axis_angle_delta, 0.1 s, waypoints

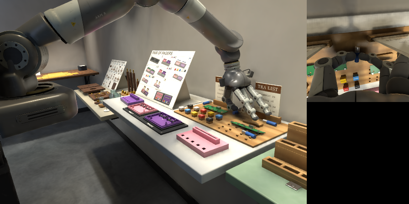R 735 -272 18, 4 -17 -98, -33 -93 15, 6, tips 0 -18 158, 30 115 165, 0 12 160, -30 115 165. Base. Camera -45 -681 327, 61 74 -29, 76 -65 -7

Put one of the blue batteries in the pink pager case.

position: -1.7 1.8 6.0; rotation: 0.00 -0.01 1.00 11.2; gripper: 0.0; thumb: 0.0 0.6 -0.3; index: 0.0 -1.3 0.8; middle: 0.0 -0.8 -0.4; ring: 0.0 -1.3 0.8
base: 0.0 0.0 0.0
